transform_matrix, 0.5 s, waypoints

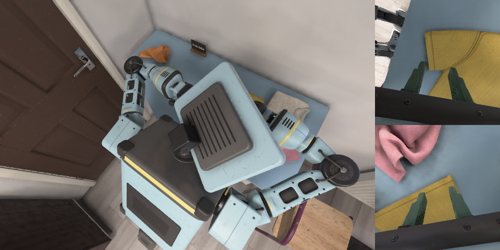R 416 -124 902, 1 0 -100, -96 27 -1, 42. L 346 141 906, 1 -1 -100, 97 25 1, 42. Base. Camera 53 -142 1746, 26 30 -92, 57 -81 -10
right matrix: -0.273 -0.962 0.005 0.416 -0.962 0.273 -0.002 -0.124 0.000 -0.006 -1.000 0.902; gripper: 0.042
left matrix: -0.246 0.969 0.011 0.346 0.969 0.247 -0.008 0.141 -0.010 0.009 -1.000 0.906; gripper: 0.042
base: 0.000 0.000 0.000

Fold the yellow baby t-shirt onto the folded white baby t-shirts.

right matrix: -0.019 -1.000 0.003 0.400 -1.000 0.019 0.001 -0.109 -0.001 -0.003 -1.000 0.860; gripper: 0.030
left matrix: 0.010 1.000 0.009 0.328 1.000 -0.010 -0.011 0.158 -0.011 0.009 -1.000 0.863; gripper: 0.030
